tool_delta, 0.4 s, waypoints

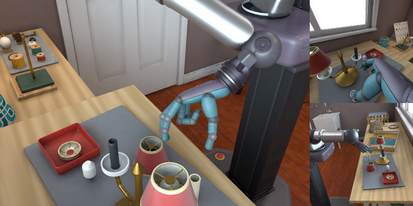R 68 438 458, -17 80 -58, -96 0 28, 75, tips 15 2 124, 24 92 126, 6 92 125, -9 40 66, -21 39 60. Base. Camera 608, 0 60 80, 100 0 0

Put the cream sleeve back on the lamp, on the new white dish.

R466474544505511495500t500500500i500500500m500500500r500500500l500500500 B500500500
